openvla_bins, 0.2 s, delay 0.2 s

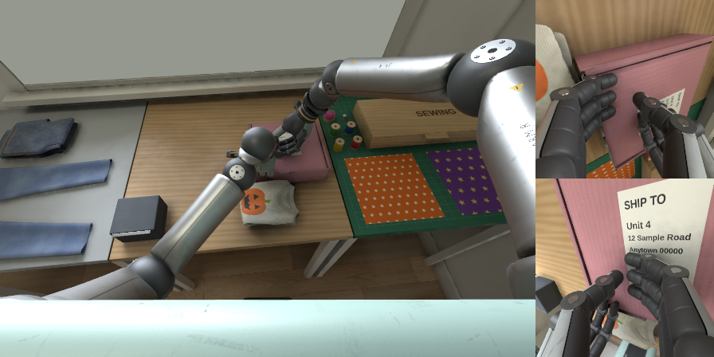R 41 -106 802, -46 50 74, 89 19 42, 3, tips 0 -11 145, 23 9 147, 0 10 147, -23 10 147. L -9 -54 768, 5 9 99, 8 -99 9, 19, tips 0 19 145, 23 -18 147, 0 -18 147, -23 -18 146. Base. Head 0 57. Camera 703, 0 -54 -84

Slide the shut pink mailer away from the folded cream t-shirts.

141 128 128 128 128 128 6 128 128 128 128 128 128 128 128 128 128 128 128 128 128 128 128 128 128 49 128 128 128 128 128 128 128 128 128 128 128 128 128 128 128 128 128
